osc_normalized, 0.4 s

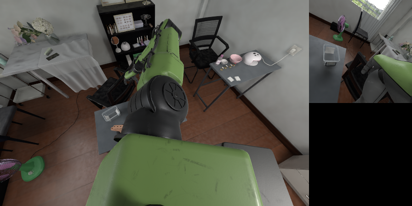R 319 -582 1012, -2 -1 -100, 99 11 -2, 59, tips 15 -4 124, 16 97 125, 6 44 74, -10 40 67. Base. Head -82 60. Camera 60 -66 1662, 7 -49 -87, -99 -14 0

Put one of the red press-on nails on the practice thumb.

[-0.486, -0.254, -0.030, -0.040, 0.024, 0.350, 0.41, 0.001, 0.110, 0.002, 0.000, -0.117, 0.002, 0.000, 0.000, 0.000, 0.000, 0.000, 0.000, 0.000, 0.000, 0.000, 0.000, 0.000]
